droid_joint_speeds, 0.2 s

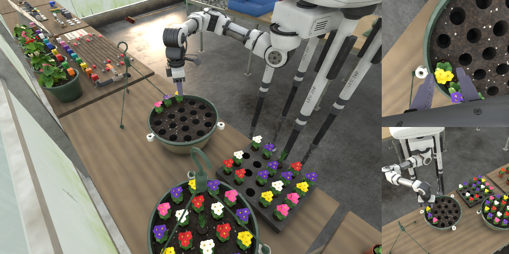R joints 61 102 -77 107 -74 98 -117, 701 -50 1036, -1 0 -100, 26 97 0, 39. Torso joints 633. Base. Camera 910 635 1557, -23 -64 -73, -92 39 -5

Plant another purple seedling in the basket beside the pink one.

[-0.17, 0.14, 0.16, 0.31, 0.24, 0.00, 0.53, 0.62, 0.000, 0.000, 0.000, 0.00]
